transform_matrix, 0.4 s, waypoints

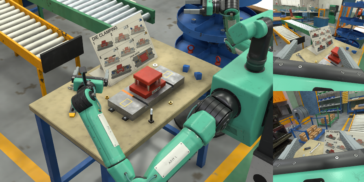R 512 -169 501, 83 55 -7, 54 -84 -4, 110. L 548 423 408, 64 -76 -7, -77 -64 -9, 110. Base. Camera -400 1186 1245, 53 -58 -62, -74 -67 -1
right matrix: 0.082 0.545 0.835 0.512 0.003 -0.838 0.546 -0.169 0.997 -0.042 -0.070 0.501; gripper: 0.110
left matrix: -0.025 -0.766 0.642 0.548 -0.118 -0.636 -0.763 0.423 0.993 -0.095 -0.075 0.408; gripper: 0.110
base: 0.000 0.000 0.000

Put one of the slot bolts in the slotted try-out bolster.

right matrix: 0.080 0.544 0.835 0.511 0.008 -0.838 0.545 -0.160 0.997 -0.037 -0.072 0.502
left matrix: -0.026 -0.766 0.642 0.547 -0.113 -0.636 -0.763 0.431 0.993 -0.093 -0.070 0.406
